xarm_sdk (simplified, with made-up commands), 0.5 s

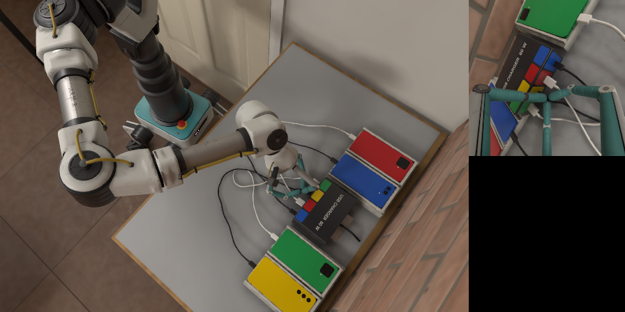R 703 -194 5, 58 -9 -81, -80 12 -59, 5, tips 0 -7 168, 9 5 168, -8 5 168. Camera 718 -477 955, -24 28 -93, 85 52 -6
arm.set_servo_cartesian([703.2, -193.7, 5.4, -143.9, -0.2, -98.8])
arm.set_gripper_position(26)
arm.move_thumb(0.0, -7.2, 167.9)
arm.move_index(9.4, 5.2, 167.9)
arm.move_middle(-8.1, 4.7, 168.1)

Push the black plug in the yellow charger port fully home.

arm.set_servo_cartesian([704.4, -193.6, 4.7, -143.8, -0.1, -98.9])
arm.set_gripper_position(0)
arm.move_thumb(0.0, -0.5, 163.7)
arm.move_index(0.9, 1.0, 163.2)
arm.move_middle(0.5, -0.2, 163.3)
